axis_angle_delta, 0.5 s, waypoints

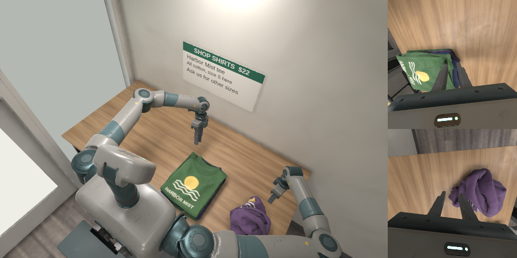R 596 -417 142, -6 2 -100, -97 24 6, 43. L 656 118 162, -30 -14 -94, 95 1 -31, 28. Base. Camera -66 -299 1319, 53 33 -78, 57 -82 4

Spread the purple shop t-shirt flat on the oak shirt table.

right position: 3.8 1.3 -4.7; rotation: 0.17 0.93 0.34 19.5; gripper: 4.0
left position: 0.0 0.0 0.0; rotation: -0.94 0.33 0.05 0.1
base: 0.0 0.0 0.0
